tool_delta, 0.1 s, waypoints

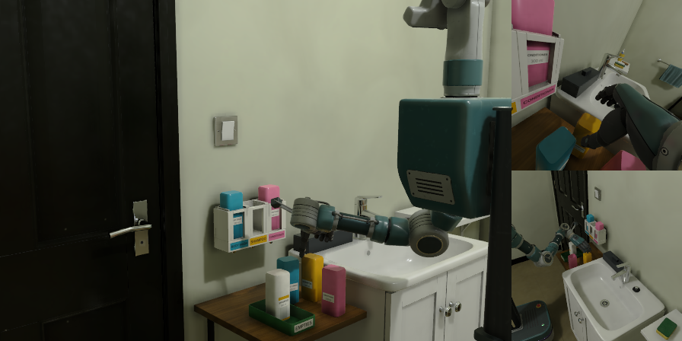R 162 469 1585, -7 89 45, 58 -33 74, 82, tips 15 -1 125, 21 95 126, 4 95 126, -13 96 121, -27 93 108. Base. Camera 1384, 0 15 99, 100 1 0

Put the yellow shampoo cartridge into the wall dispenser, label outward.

R498504501510511477499t500500500i500500500m500500500r500500500l499503499 B500500500
